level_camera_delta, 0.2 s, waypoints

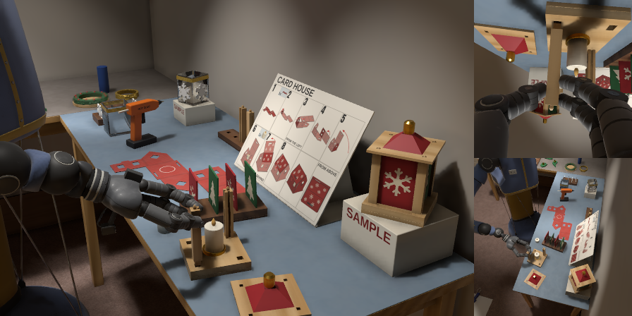R -97 508 910, 86 47 22, -26 1 97, 13, tips 0 -19 176, 15 17 178, -15 17 178. Base. Camera 644, 0 39 92, 100 1 0

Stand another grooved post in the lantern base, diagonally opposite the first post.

R501502500500501500487t500511497i500492497m500493497 B500500500
